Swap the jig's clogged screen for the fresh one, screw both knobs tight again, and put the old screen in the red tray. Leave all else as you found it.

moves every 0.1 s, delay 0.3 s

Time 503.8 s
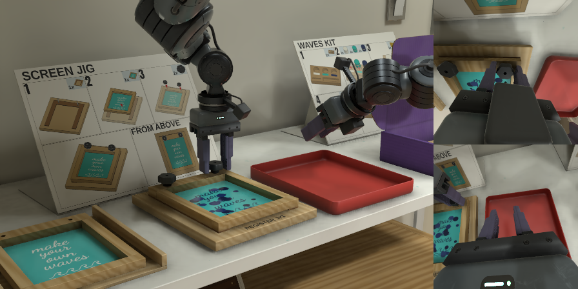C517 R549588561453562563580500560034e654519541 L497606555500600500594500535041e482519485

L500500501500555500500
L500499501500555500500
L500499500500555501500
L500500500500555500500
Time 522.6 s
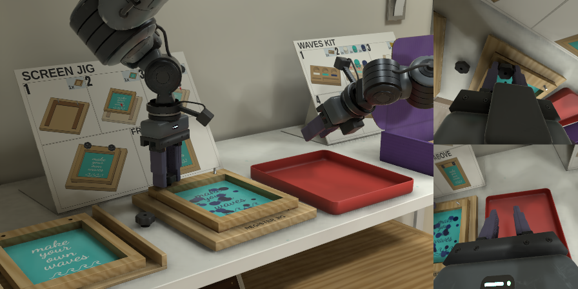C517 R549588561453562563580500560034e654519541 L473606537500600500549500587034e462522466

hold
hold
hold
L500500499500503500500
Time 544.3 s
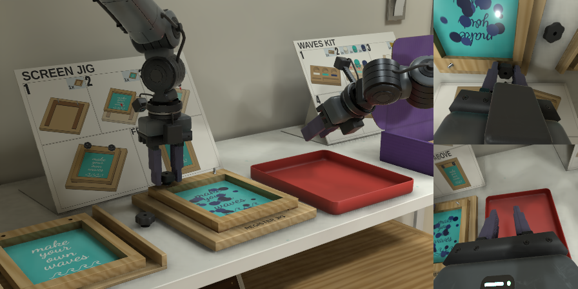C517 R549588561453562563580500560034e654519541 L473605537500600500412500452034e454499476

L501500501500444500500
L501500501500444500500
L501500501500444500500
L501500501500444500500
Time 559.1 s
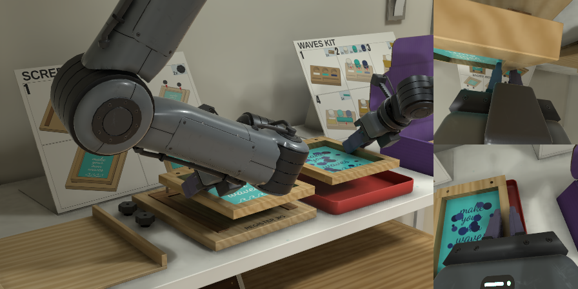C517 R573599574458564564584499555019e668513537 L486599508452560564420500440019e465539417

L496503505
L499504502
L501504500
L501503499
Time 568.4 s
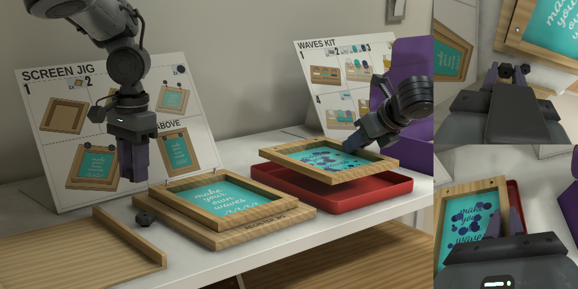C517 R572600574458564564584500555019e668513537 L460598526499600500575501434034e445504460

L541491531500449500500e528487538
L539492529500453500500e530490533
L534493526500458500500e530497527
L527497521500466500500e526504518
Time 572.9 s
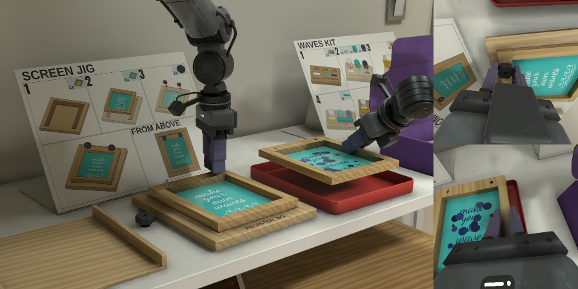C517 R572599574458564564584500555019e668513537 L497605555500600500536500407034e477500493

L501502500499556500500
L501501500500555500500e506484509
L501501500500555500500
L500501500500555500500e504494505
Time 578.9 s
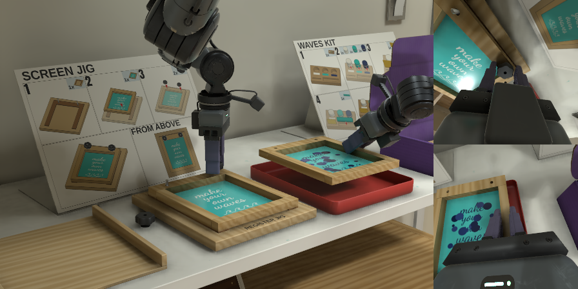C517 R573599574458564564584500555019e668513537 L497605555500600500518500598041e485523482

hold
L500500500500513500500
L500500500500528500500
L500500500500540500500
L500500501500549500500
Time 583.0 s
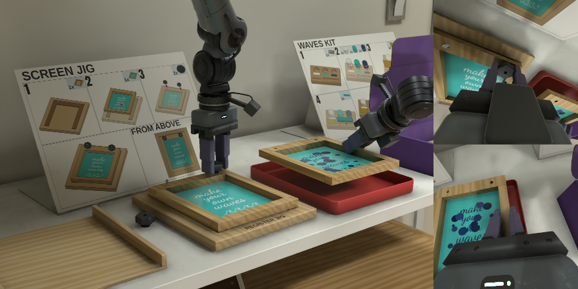C517 R573599574458564564584500555019e668513537 L497605554500600500565500576035e484483502

L499500500500487500500
L500500500500474500500
L500500500500460500500
L501500501500450500500
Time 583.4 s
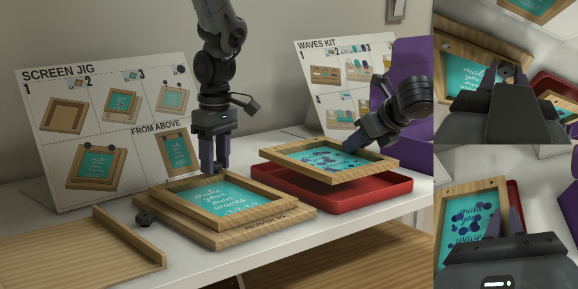C517 R573599574458564564584500555019e668513537 L497605555500600500565500576041e484483502

L500501500500446500500
L499500500500446500500
L500500500500446500500
L500500500500446501500
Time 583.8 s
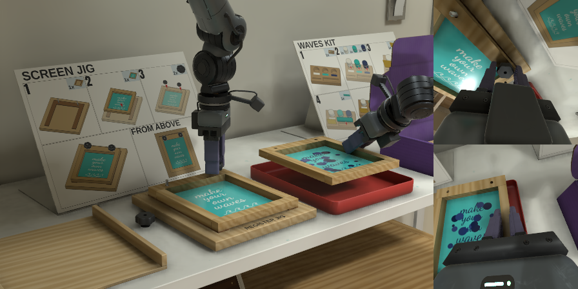C517 R573599574458564564584500555019e668513537 L497605555500600500512500599041e481487500

L501500500500446501500
L500500500501445500500
L499501500501446500500
L500501500500446500500
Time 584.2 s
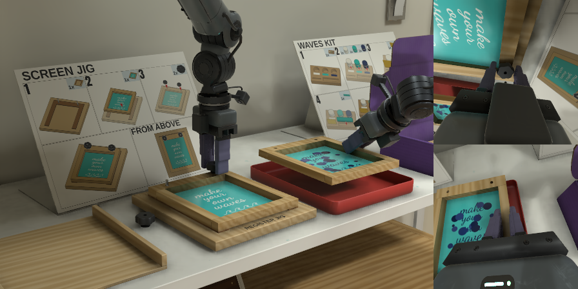C517 R573599574458564564584500555019e668513537 L497605554500600499434500575041e479493497

L501500501500446500500
L500500500500446500500
L499500500500446501500
L500500500500446501500
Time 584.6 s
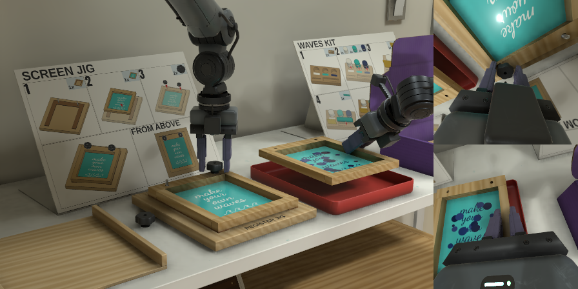C517 R572599574458564564584500555019e668513537 L497606554500600500401500511041e477500494

L501500500500446500500
L500500500500446500500
L500500500501446500500
L501500500501445500500
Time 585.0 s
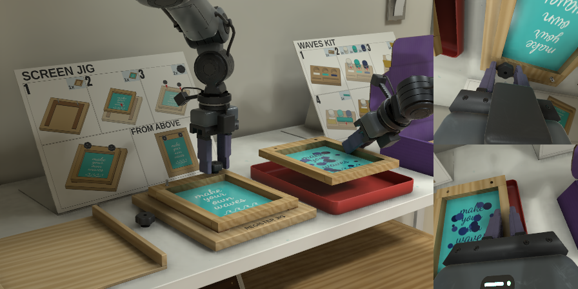C517 R573599574458564564584500555019e668513537 L497605555499600500426499433041e478505492

L500500500500445500500
L500500500500446500500
L500500501500446500500
L500501500500446500500
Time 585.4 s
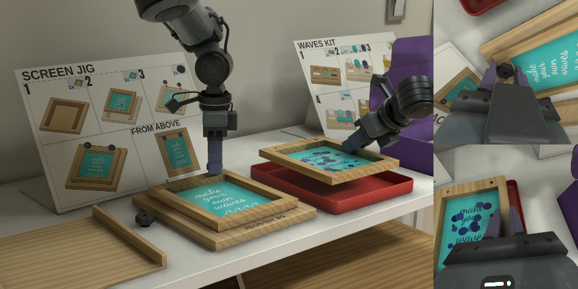C517 R573599574458564564584500555019e668513537 L497605554500600500512500401041e478510489

L500500500500446500500
L500500500500445500500e503506497
L500500500500445500500
L500500501500446500500
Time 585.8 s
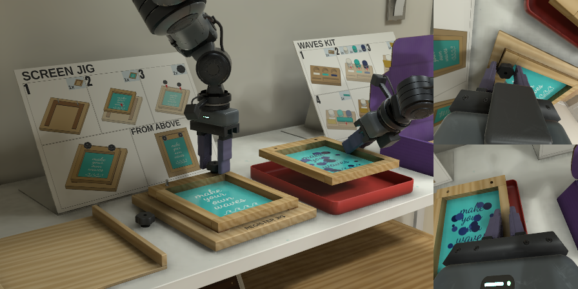C517 R573599574458564564584500555019e668513537 L497606555500600500582500443041e480514487

L500501500500446500500
L500500500500446501500
L500500500500446501500
L501500500501447500500
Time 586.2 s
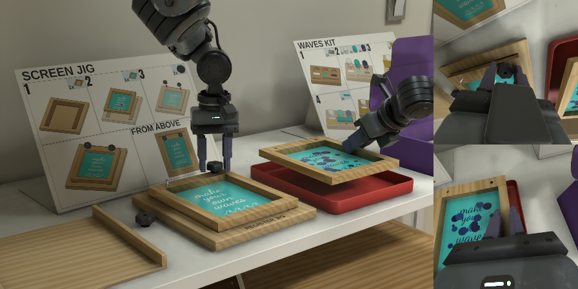C517 R573599574458564564584500555019e668513537 L497605555500600500597500524041e481517486

L500500500501456500500
L500500500500468500460
L500500501500483500500
L500500500500495500500
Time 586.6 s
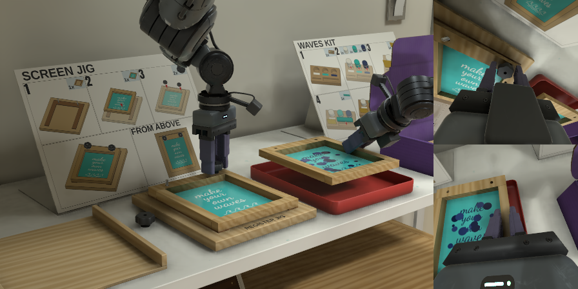C517 R573599574458564564584500555019e668513537 L497605555500600500547500588041e484522483

hold
hold
hold
hold
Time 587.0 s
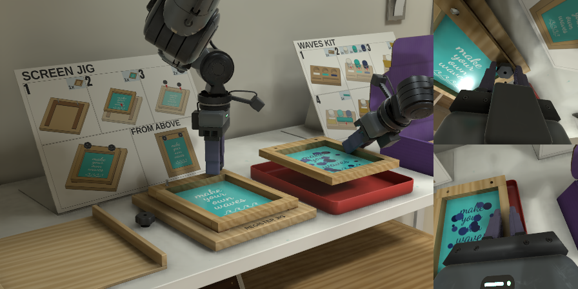C517 R573599574458564564584500555019e668513537 L497605555500600500519500598041e485523482

hold
L500500500500513500500
L500500500500528500500
L500500500500540500500
L500500500500549500500
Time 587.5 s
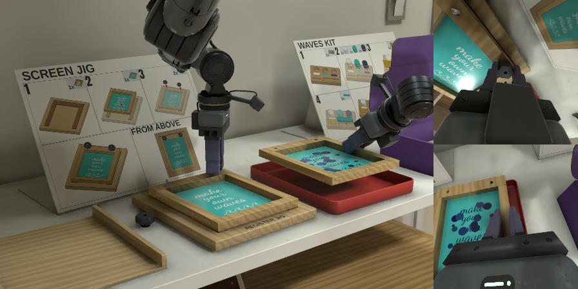C517 R573599574458564564584500555019e668513537 L497605555500600500519500598034e485523482

L500500500500554500500
L500500501500555500500
L500500501500554500500
L500500501500554500500
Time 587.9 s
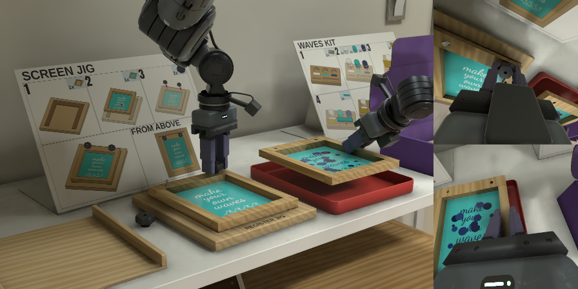C517 R573599574458564564584500555019e668513537 L497605554500600500562500578034e483521484

L500500501500554500500
L500500501499554500500
L501500501499555500500
L501500501500555500500
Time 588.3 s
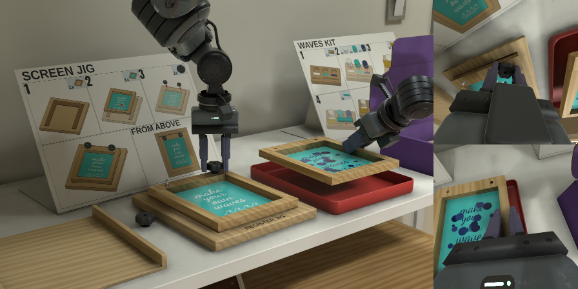C517 R573599574458564564584500555019e668513537 L497605554500600500600500495034e481517485

L501500501500554500500
L501500500500555500500
L501500500500555500500
L501500500500554500500
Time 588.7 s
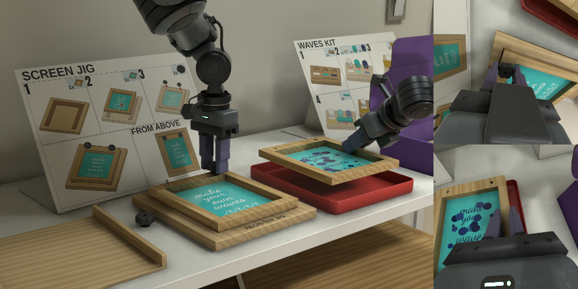C517 R572599574458564564584500555019e668513537 L497605554500600500563500422034e479513488

L501500500499554500500
L501500500499555500500e500486507
L501500500499555500500
L501500500499554500500
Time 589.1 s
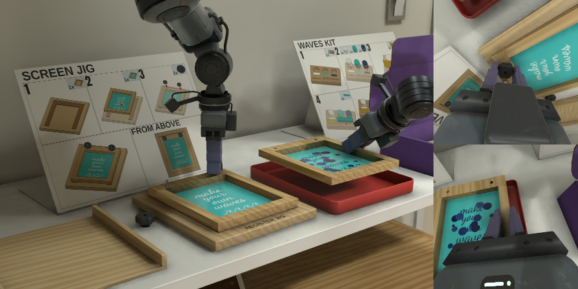C517 R572599574458564564584500555019e668513537 L497605555499600500493500400034e478509489

L501500500499554500500
L501500500499554500500
L501500500500554500500
L500500500500555500500
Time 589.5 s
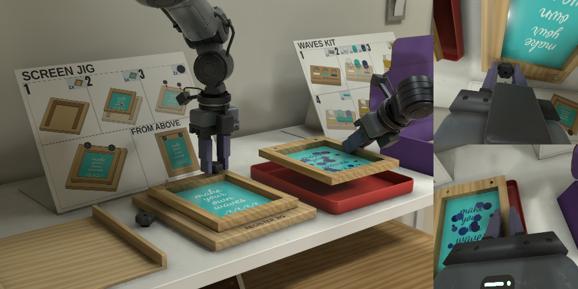C517 R572599574458564564584500555019e668513537 L497606555500600500415500447034e477504492

L500500500500555500500
L500500500500554500500
L500500500500554500500
L500500500500554500500
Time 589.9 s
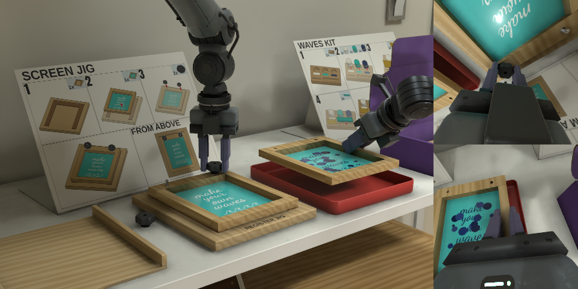C517 R572599574458564564584500555019e668513537 L497606555500600500404500529034e478498495

L500500500500555500500
L500500500500555500500
L500500500500554500500
L500500500500552501500
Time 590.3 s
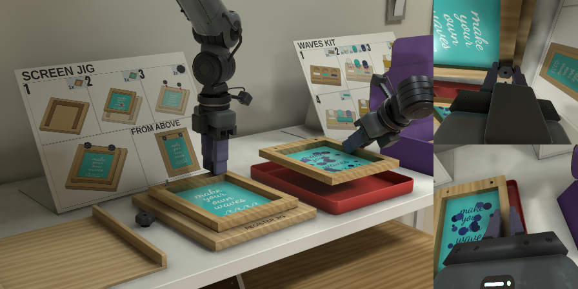C517 R573599574458564564584500555019e668513537 L497606555500600500458500591034e479493497

L500500500500544501500
L500500500500532500510e509488507
L500500500500517500507
hold
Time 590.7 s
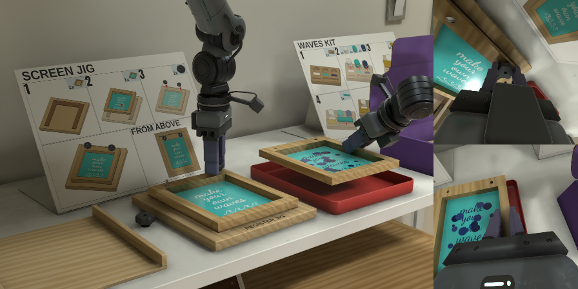C517 R573599574458564564584500555019e668513537 L497606555500600500530500595034e481486500

hold
L500500500500500500500
hold
L500500500500498500500
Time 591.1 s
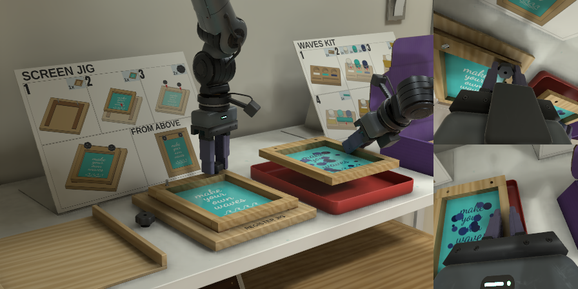C517 R573599574458564564584500555019e668513537 L497606554500600500565500576034e484483502

L500500500500487500500
L500500500500474500500
L500500501500460500500
L499500501500450500500
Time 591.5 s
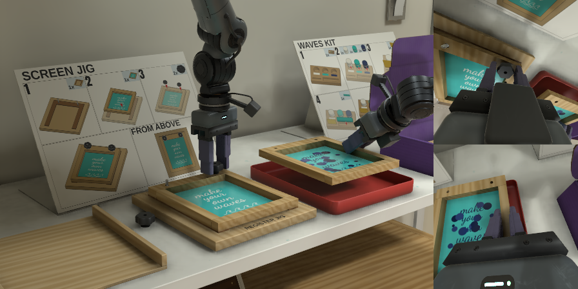C517 R573599574458564564584500555019e668513537 L497606554500600500564500577041e484483502

L500501500500446500500
L500500500500445501500
L500500500500445501500
L500500500500445500500
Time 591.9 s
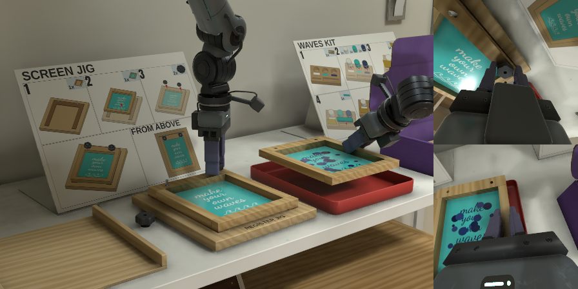C517 R573599574458564564584500555019e668513537 L497606555500600500522500598041e481487500

L500500500500446500500
L500500500501446500500
L500500500501445500500
L500500500500445500500
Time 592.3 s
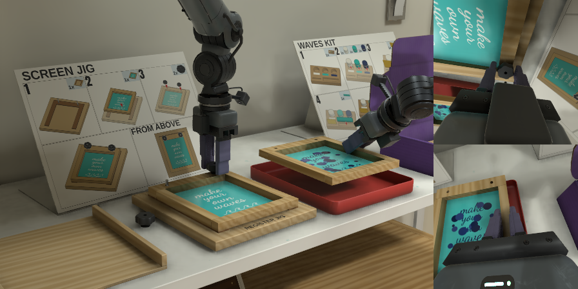C517 R573599574458564564584500555019e668513537 L497606555499600500441500581041e479494497

L500501501500445500500
L500501501500446500500
L500500500500446500500
L500500500500446501500
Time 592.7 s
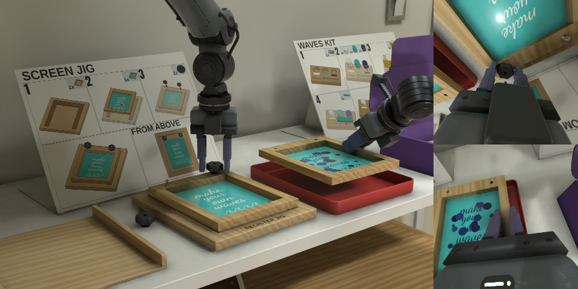C517 R573599574458564564584500555019e668513537 L497606554500600500400500498041e477500494

L500500500500445501500
L501500500500445500500
L500500500500445500500
L500500500500446500500
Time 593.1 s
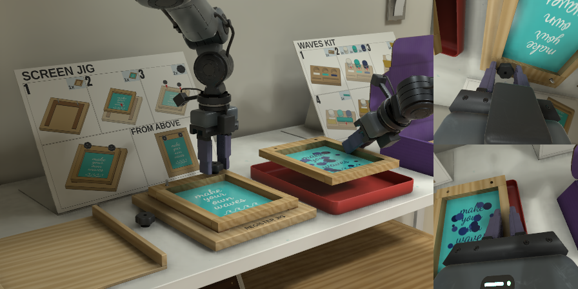C517 R573599574458564564584500555019e668513537 L497606555499600500435499424041e478505492

L501500500501446500500
L500500500500445500500
L499500500500445500500
L500500501500445501500
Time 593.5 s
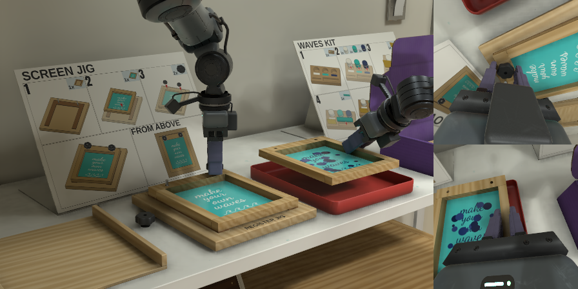C517 R573599574458564564584500555019e668513537 L497606555500600500515500401041e479510489

L500501500500445500500
L501500500501446500500e501507496
L500500499500445500500
L500500500500447500500
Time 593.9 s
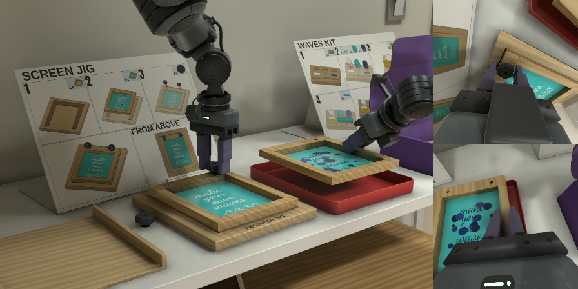C517 R573599574458564564584500555019e668513537 L497606555499600500584500446041e480514487

L500501500500456500500
L500500500500467500460
L500500500500482500500
hold
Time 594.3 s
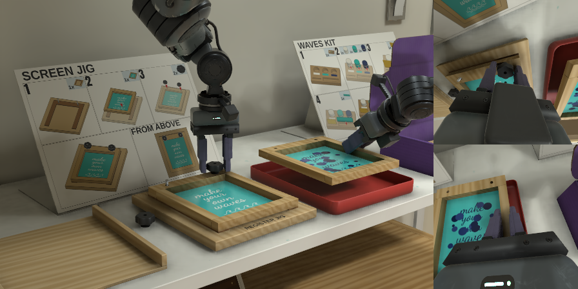C517 R573599574458564564584500555019e668513537 L497606554500600500596500527041e481518485

hold
hold
hold
L500500501500513500500
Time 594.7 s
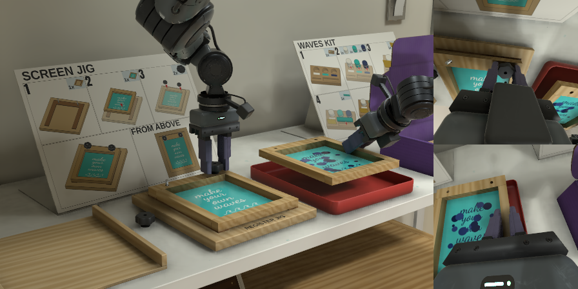C517 R573599574458564564584500555019e668513537 L497606554500600499583500555034e482519485

L500500501500528500500
L500500501500541500500
L500500501500550500500
L500500501500554500500
L500500501500555500500
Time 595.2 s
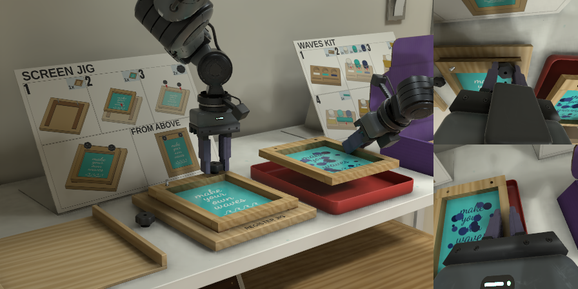C517 R573599574458564564584500555019e668513537 L497606554500600499590500543034e482518485

L500500501500555500500
L501500501500556500500
L501500501500556500500
L501500500500555500500
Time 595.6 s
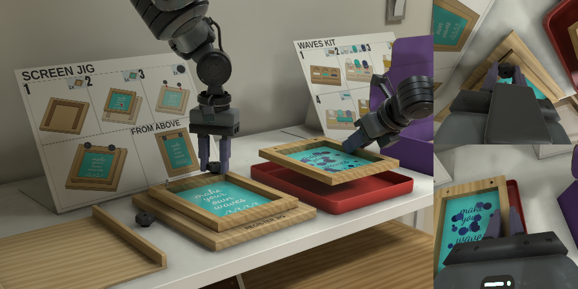C517 R573599574458564564584500555019e668513537 L497606554500600500595500468034e480515487

L501500500500555500500
L501500500499555500500
L501500500499555500500
L501500500499555500500e500486507
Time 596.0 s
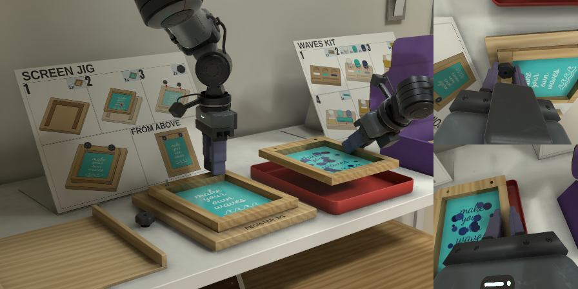C517 R572599574458564564584500555019e668513537 L497606555500600500538500407034e478511489

L501500500499555500500
L501500500499555500500
L501500500500554500500
L501500500500554500500
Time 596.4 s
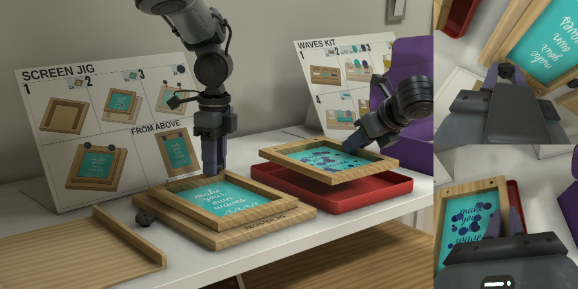C517 R572599574458564564584500555019e668513537 L497606555500600500446500416034e478506491

L501500500500555500500
L500500500500555500500
L500500500500555500500
L500500500500555500500
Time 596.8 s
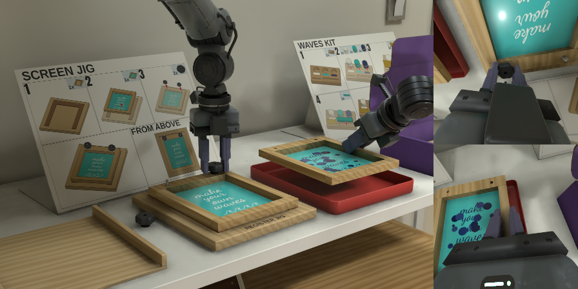C517 R572599574458564564584500555019e668513537 L497606555500600500401500485033e478501494

L500500500500555500500
L500500500500555500500
L500500500500555500500
L500500500500555500500
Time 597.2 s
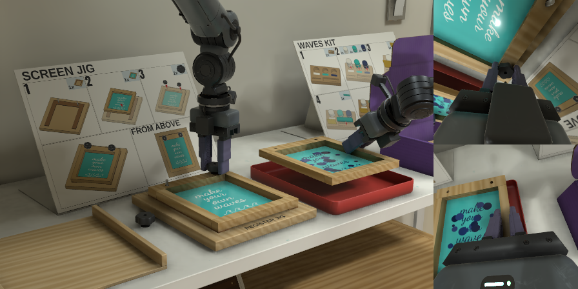C517 R573599574458564564584500555019e668513537 L497606555500600500424500565033e478495496

L500500500500555501500
L500500500500554501500
L500500500500546500500
L499500500499534500500
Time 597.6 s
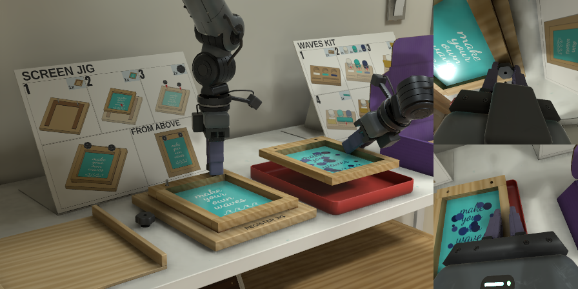C517 R573599574458564564584500555019e668513537 L497606555500600500487500599033e480489499

L500500500499519500500
hold
hold
L501500499500502500517
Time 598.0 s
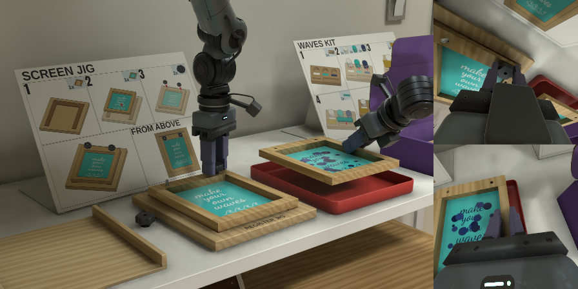C517 R572599574458564564584500555019e668513537 L497606555499600500560500580034e484484501

hold
hold
hold
hold
L499499501500500500500
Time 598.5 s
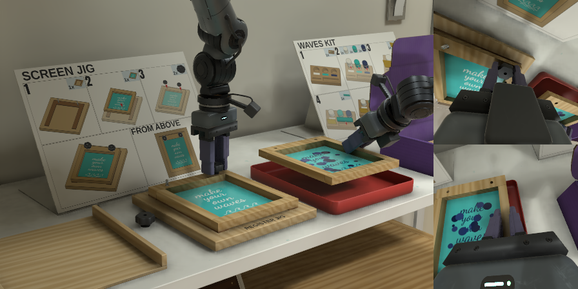C517 R573599574458564564584500555019e668513537 L497606555499600500565500576033e484484502

L500498501
L500488500
L499477499500497500500
L495475495500484500500
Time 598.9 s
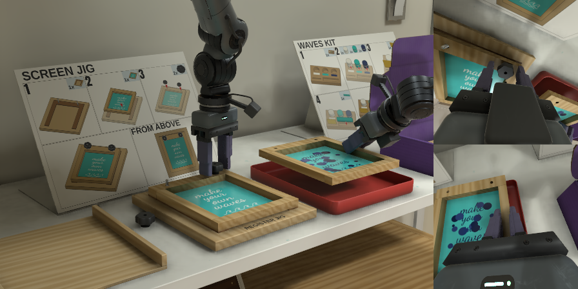C517 R573599574458564564584500555019e668513537 L497606554499600500565501576050e484483502

L492480489500470500500
L489490484500458500500
L487499483500450500500
L487503481500447500500
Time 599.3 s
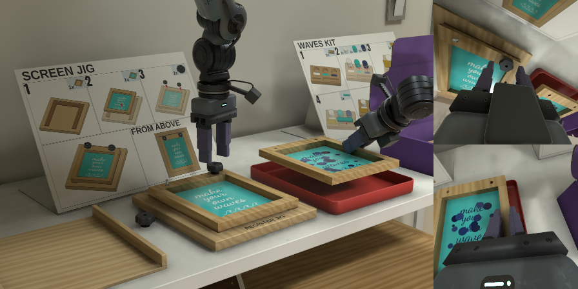C517 R573599574458564564584500555019e668513537 L496598554499600500557500582050e480477501

L487503481500446500500
L487503481500446500500e477510482
L487503481500447500500
L487503481500447500500
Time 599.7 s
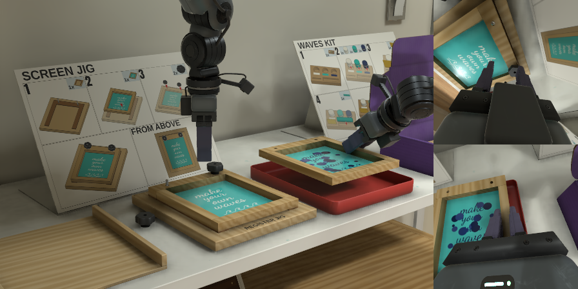C517 R573599574458564564584500555019e668513537 L491596546499600500487500599050e467479494

L486503481500447500500
L486503481500447500500
L487503482500446500500
L487503482500446501500
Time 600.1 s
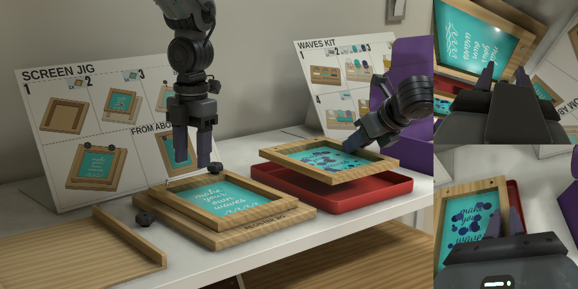C517 R573599574458564564584500555019e668513537 L485597537500600500418500557050e457484485

L487503481500447501500
L487503481500447500500e486508477
L486503481500447500500
L486502482500447500500
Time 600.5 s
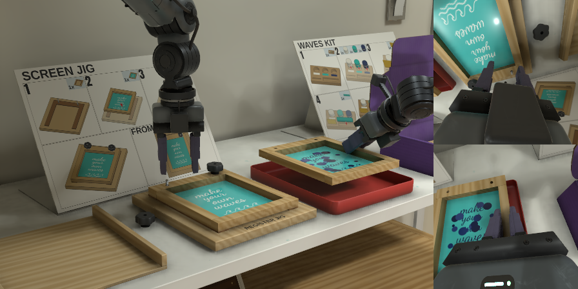C517 R573599574458564564584500555019e668513537 L480598530500600500401500488050e449490474

L487503481500447500500
L487503481500447501500
L488503482500448501500
L489502484501453500500e493504480
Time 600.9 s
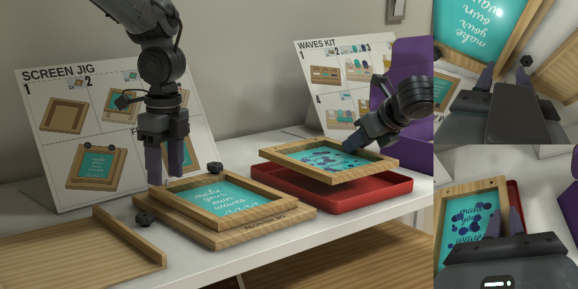C517 R573599574458564564584500555019e668513537 L473599521500600500450500413050e443495464

L490503485500459500500
L491507489500469500500
L495513493500478500500
L497514496500488500500
